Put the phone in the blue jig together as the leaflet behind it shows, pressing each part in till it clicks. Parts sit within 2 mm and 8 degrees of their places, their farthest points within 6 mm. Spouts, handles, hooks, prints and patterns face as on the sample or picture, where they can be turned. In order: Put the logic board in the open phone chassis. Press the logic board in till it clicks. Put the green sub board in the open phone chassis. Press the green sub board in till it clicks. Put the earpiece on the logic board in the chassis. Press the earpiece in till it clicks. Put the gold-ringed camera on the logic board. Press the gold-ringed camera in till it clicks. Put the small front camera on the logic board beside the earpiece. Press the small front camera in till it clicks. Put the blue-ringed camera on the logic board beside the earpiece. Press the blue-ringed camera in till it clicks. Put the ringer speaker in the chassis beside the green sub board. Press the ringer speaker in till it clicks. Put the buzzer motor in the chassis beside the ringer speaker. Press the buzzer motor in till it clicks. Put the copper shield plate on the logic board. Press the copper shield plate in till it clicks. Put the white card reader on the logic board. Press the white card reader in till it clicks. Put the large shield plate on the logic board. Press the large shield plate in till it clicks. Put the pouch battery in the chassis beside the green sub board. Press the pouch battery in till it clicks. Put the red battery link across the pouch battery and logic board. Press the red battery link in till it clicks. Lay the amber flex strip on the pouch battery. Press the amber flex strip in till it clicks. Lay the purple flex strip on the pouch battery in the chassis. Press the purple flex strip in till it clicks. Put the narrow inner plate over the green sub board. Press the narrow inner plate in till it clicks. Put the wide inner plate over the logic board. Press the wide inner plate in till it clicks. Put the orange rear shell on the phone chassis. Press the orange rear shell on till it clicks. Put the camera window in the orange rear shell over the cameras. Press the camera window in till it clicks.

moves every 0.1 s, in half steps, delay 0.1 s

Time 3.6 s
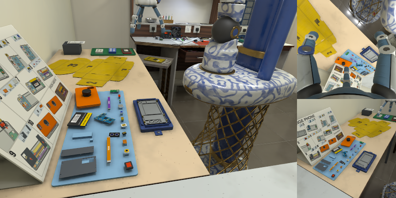C528 R499523469500600500536500407142t500418647i571541647m429541647e575436458

hold
B503504500
B510515500
B519529500
B525538500
B525538500
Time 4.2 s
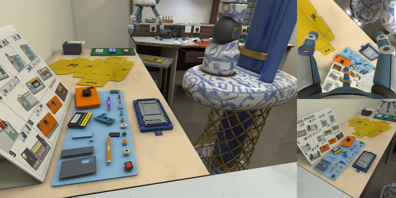C528 R497523460500600500536500407142t500418647i571541647m429541647e574436451

B520530500
B512517500
hold
hold
hold
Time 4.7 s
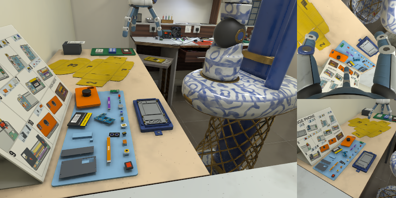C528 R494523447500600500536500407142t500418647i571541647m429541647e570436435

hold
hold
hold
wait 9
R503498489500504500500
R506498473500508500500
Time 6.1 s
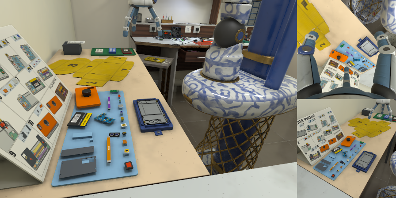C528 R494523448500600500536500407142t500418647i571541647m429541647e570436436

R512498448500516500500
R518496425500524500500
R523492402500532500500
R526492386500536500500
R529492375499540498500
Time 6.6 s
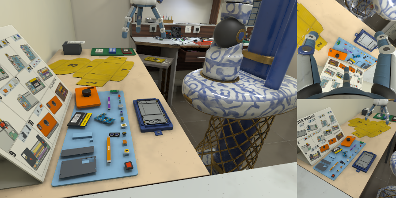C528 R497522432499600500519501402142t500418647i571541647m429541647e575435436

R531492370497542499500
R530494372498540501500
R530494379498538501500
R526494393497534499500
R520494412497528499500
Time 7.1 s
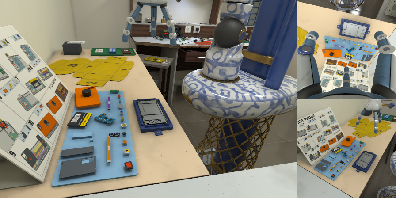C528 R504521402499600501487501401142t500418647i571541647m429541647e575435433

R513496437497520499500
R508498460497512499500
R505498482
R503500495498502501500
R500500500
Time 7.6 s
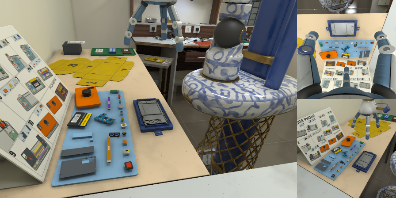C528 R508520384500600500467500405142t500418647i571541647m429541647e571436429

hold
hold
R496504501t500505500i495497500m505497500
R494508500500498500500t500511500i491495500m509495500
R489514497498496501500t500511500i490494500m510494500
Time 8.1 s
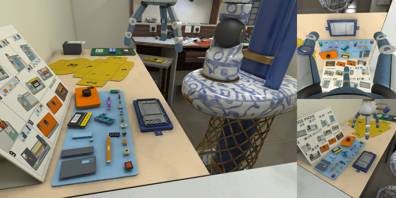C528 R508520383500600500467500406142t500420647i569540647m431540647e571436429

R484520497498494501500t500509500i491495500m509495500
R480524496498494501500t500507500i491495500m509495500
R480526496497494499500t500505500i491495500m509495500
R480526496496494501500t500505500i491495500m509495500
R480528496496496501500t500506500i491495500m509495500
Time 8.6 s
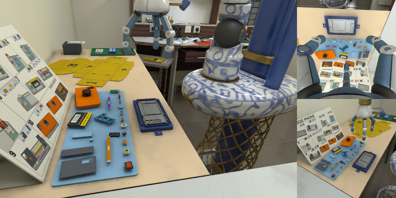C528 R503525383500600498472498404110t500435647i554531647m446531647e567436426

R480528496496496501500t500508500i491495500m509495500
R480528496498494501500t500508500i490494500m510494500
R480528496498494501500t500508500i490494497m510494497
R480528496496494501500t500508499i490494492m510494492
R480528496496494501500t500508499i490494488m510494488
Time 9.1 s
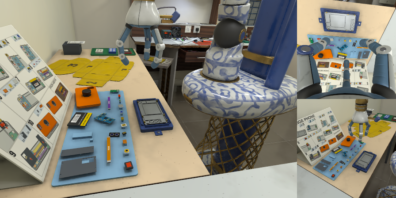C528 R497534381500600496477496403077t500447647i537522645m463522645e562438422

R482528495498494501500t500509498i490494489m510494489
R479528494498494501500t500511493i491495493m509495493
R480530496496494501500t500512489i497498497m503498497
R480530496496494501500t500512489i497498499m503498499
R482530495498494501500t500510493
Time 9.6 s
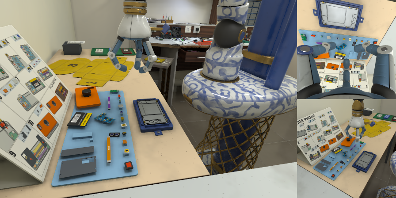C528 R492542380500600493482493402046t500465637i525514633m475514633e556440418

R480530496497496499500t500505501i494497498m506497498
R480530496496496499500t500494504i499500500m501500500
R480530496496494501500t500498499
R482530495498494501500t500502496i502501501m498501501
R482530495498494501500
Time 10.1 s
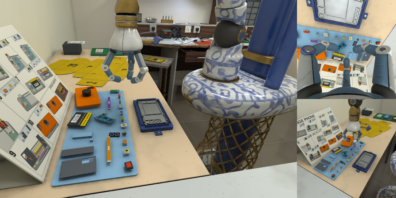C528 R487550379500600490487491401040t500468635i522513632m478513632e549443415

R480530496496494501500t500503499
R480532496496494501500t500503499i498499499m502499499
R480532496498494501500t500502500i501500500m499500500
R480532496498494501500i501500500m499500500
R480532496496494499500
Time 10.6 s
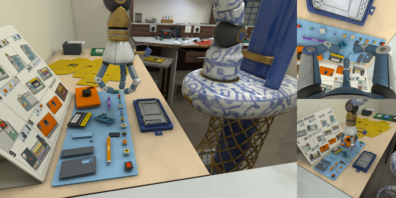C528 R481558378501599489493489401037t500473632i523513632m477513632e541447412

R480532496496494499500
R480532496
R482532495498496501500
R482532495496494501500
R482530495496494501500e476522491
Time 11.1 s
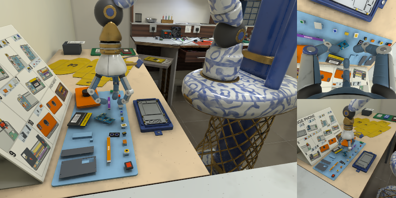C528 R476567376502599486498486401038t500473632i523513632m477513632e533453410

R482528497498496501500
R486524496498496501500
R491518499
R496516499
R498514501
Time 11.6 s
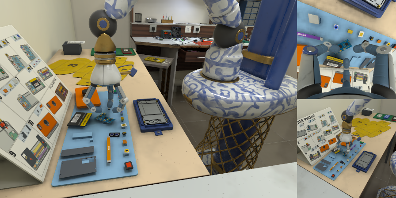C528 R472574376502599484501484401038t500473632i523513632m477513632e527458409

R500512500
R500506500
R500502500
hold
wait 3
R501500502500498500500
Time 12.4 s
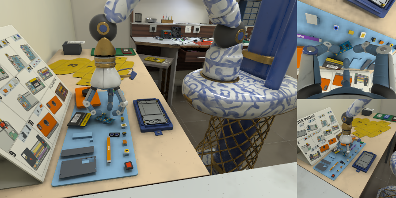C528 R472576376502599484501484401038t500473632i523513632m477513632e526459408

R499502504
R499504504
R500508500
R499510498
R499512498
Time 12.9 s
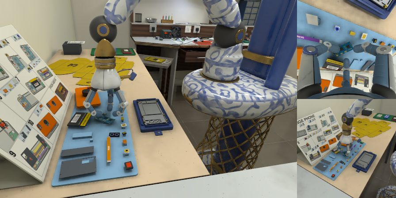C528 R472577376502599484502484401038t500473632i523513632m477513632e525459409

R500512500
R501512497
R501510497
R501510497
R501510497
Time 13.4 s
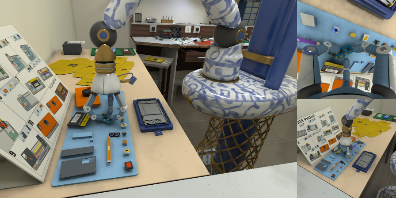C528 R472580376502599484502484401038t500473632i523513632m477513632e524461408

R499510498
R500506500
hold
R500500500
Rt500503500i498499500m502499500
Rt500505500i496498500m504498500
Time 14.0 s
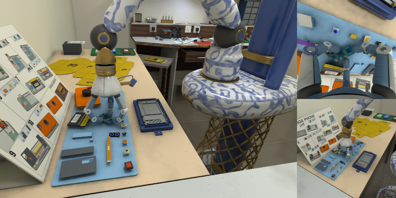C528 R472582375502599484502484401038t500473632i523513632m477513632e523462407

hold
Rt500503500i496498500m504498500
Rt500498500i496498500m499500500
Rt500499499i499500499m501499499
Rt500502498i497499498m504497497
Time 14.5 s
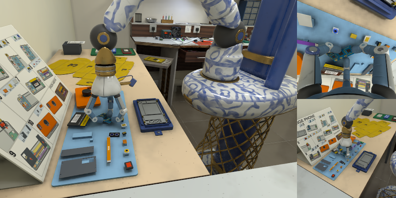C528 R472582375502599484502484401031t500477633i519511633m479512633e523462407

Rt500503499i497498498m505497498
hold
Rt500503499
Ri498499499
Rm503496498
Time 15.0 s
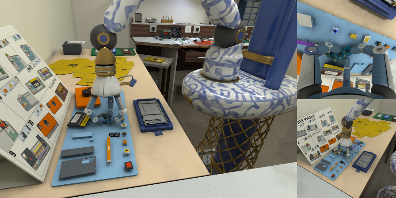C528 R472582375502599484502484401028t500476633i517509631m481513633e523462407

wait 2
R500494500
R500486500
R503478501499502498500
R504474501501506497500
R509480501502518499500
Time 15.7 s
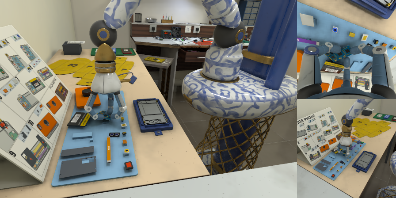C528 R473579375503599484501484401028t500476633i516509631m481513633e524461408

R515488501502532499500
R527490504502554499500
R535490505503576497500
R544490505503590497500m502495498
R546492506504596494500
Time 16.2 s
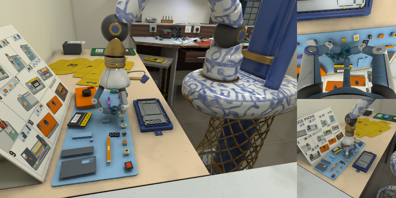C528 R478576376498599486463486408028t500476633i516509631m481513633e532455405

R547494508503600495500e558482464
R547494508503602495500
R547494508501602496500
R547496508500602494500
R546498506498600494500
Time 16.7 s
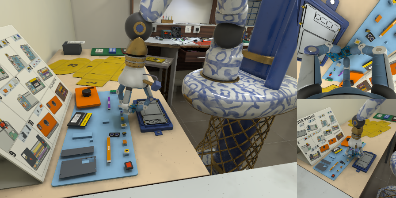C528 R491574378492599492402491483028t500476633i516509631m480512633e547451397

R546498506499600496500
R544500507499594496500
R540502506497586497500
R531504505497568499500e535502478
R522504503497548499500e525504481
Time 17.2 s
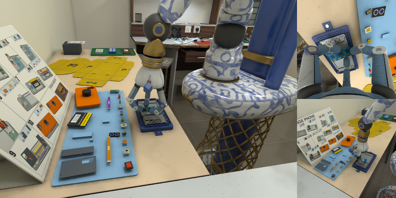C528 R503574380491600497422495562028t500476633i516509631m480512633e559449392

R513510500500526500500e510506486
R503512501e497506490
R501508502m502496498e494504496
Ri501500500e497502499
hold
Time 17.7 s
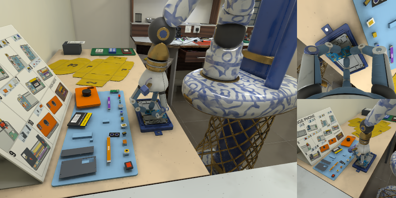C528 R505576380491600498433495574028t500476633i516509631m480512633e561450389

R500500500
hold
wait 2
R497500499501500496500
R497500497501498491500
R497506497
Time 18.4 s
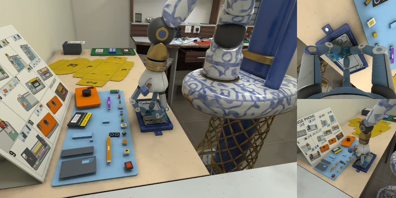C528 R505576380492600499433496574029t500476633i517509631m480512633e561451388

R497512499
R500514500
R500512500
R500508500
R500506500t500502499m501498499
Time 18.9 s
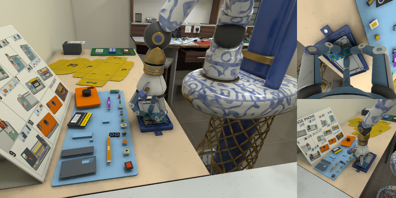C528 R504579379495600499432497574029t500476633i517509631m480512633e558453386

Rt500501500m500499500
Rt500499500m499500500
R500500500t500498500i501501500m499501500
Rt500497500i502501500m498501500
Rt500498500i504503501
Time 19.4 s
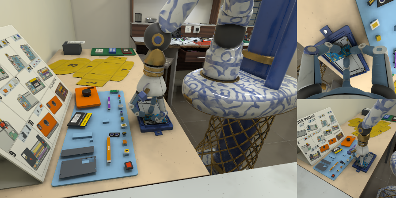C528 R504580379495600499432497573030t500475633i517510631m479512633e558453386

Ri504503501
hold
Rt500501500i502501501
R500498500
R500496500
R500496500
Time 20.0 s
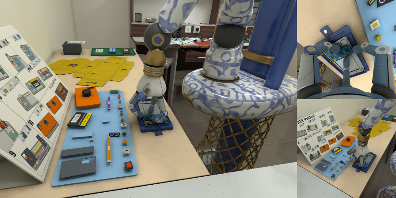C528 R504580379495600499432497574036t500474633i522513632m477513633e558453386

hold
hold
R503500501499500498500t500503499i498499500m503498499
R507500502t500506499i496498500m505497499
R509498501501500497500t500505500m505497500
R509498501501500497500t500503500i496497500m504498500
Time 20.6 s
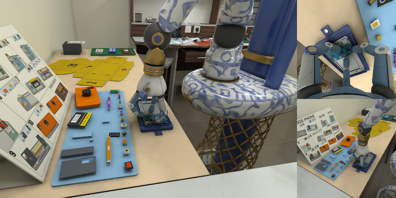C528 R505579379495600499432498574033t500476633i521512632m479512633e558453387

R506500500t500503500i496497500m504498500
R506500500499500498500t500503500i496497500m504498500
R509500501501500497500t500503500i496498500m504498500
R507500502501500497500t500504500i496498500m504498500
R506500500t500504500i496498500m504497500
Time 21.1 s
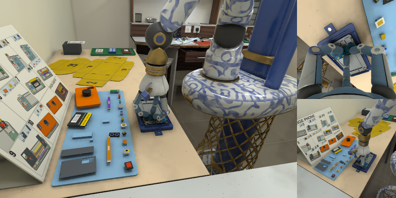C528 R507579380497600499432499573018t500483633i514508633m486508633e559452387

R506498500499500496500t500504500i496498500m504497500
R509498501t500504500i496498500m504497500
R507500502501502497500t500504500i496498500m505498500
R504504501t500505500i496497500m505498500
R502508499t500505500i496497500m505498500
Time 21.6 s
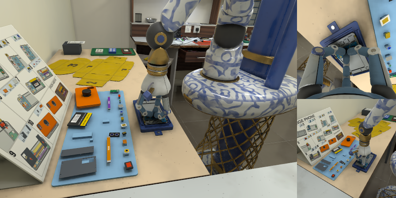C528 R509579380500600500432500574005t500489633i509505633m492504633e559452387

R500510500t500505500i496498500
R500512500t500501499i497499498m503498498
R500514500t500505496i492496494m508496494
R500518500t500510492i485492488m514492488
R500522500t500515489i480489482m520488482
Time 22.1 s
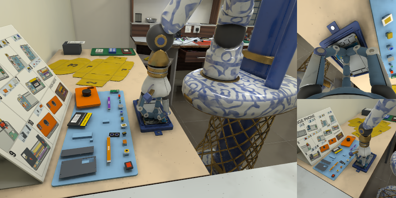C528 R509580380500600500433500574000t500492633i507504633m494504633e558453386

R500526500
R501526502i481490484m518489484
R503528501i481490485
Rm518489485
R503528501
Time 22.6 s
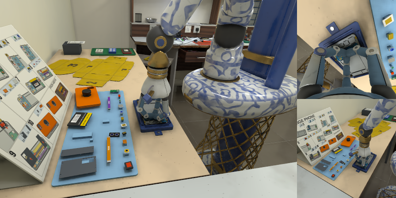C528 R509581380499600499433500574000t500493630i506503630m495503630e557453386

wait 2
R503506501
R503486501t500513492
R501478502t500506494i488494490m511493490
R497474505500502500500t500494499i502502497m497502497
R483482518500512500500t500486501i512508501m487508501
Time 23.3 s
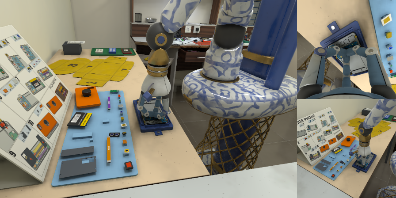C528 R510579380500600500433500574000t500493632i506502632m495503632e559452387

R469490535500524500500t500486502i513509502m486508502
R452494560500538500500
R437496579500550500500t500497500e460514500
R427498593500560500500
R421498599500566500500
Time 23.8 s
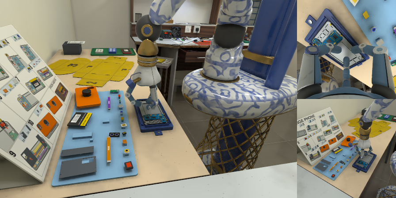C528 R500576392500600499455501589028t500478633i519511633m481510632e554452389

R418500604500568500500
R418504602500568500500
R422506597501564502500
R432508587503556501500
R445508570501544502500
